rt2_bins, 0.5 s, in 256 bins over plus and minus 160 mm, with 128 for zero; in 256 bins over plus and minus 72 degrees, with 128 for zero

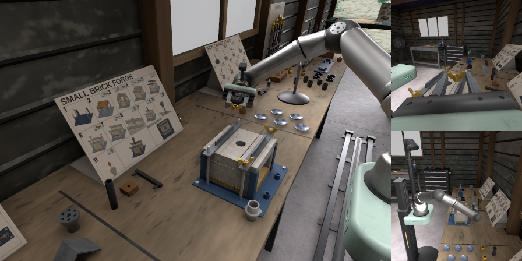R 518 -30 209, -29 96 -2, 95 29 10, 43. Base. Camera 243 661 556, 45 -73 -52, -85 -53 0

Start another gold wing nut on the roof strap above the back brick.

0 123 110 98 134 139 124 177 128 128 128
